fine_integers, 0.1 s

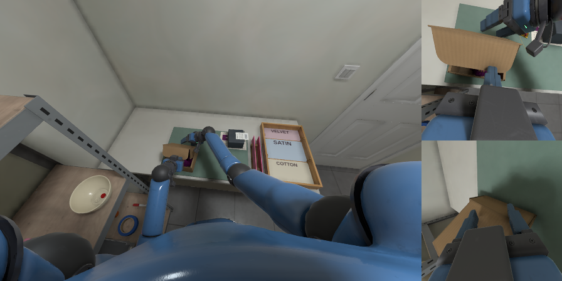R 647 84 109, 26 63 -73, 6 -77 -64, 68. L 491 121 175, 65 -20 -74, -30 -95 0, 0. Base. Head -7 55. Camera 102 -9 896, 57 -7 -82, -12 -99 0
64742,8366,10930,-24221,396,-3557,6800,49073,12068,17550,27950,-4286,10908,0,0,0,0,-1207,9594

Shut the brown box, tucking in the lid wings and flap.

64577,8492,10897,-24266,-157,-3709,6792,49902,11779,16360,27497,-4239,11867,99,2,15,4,-1196,9595
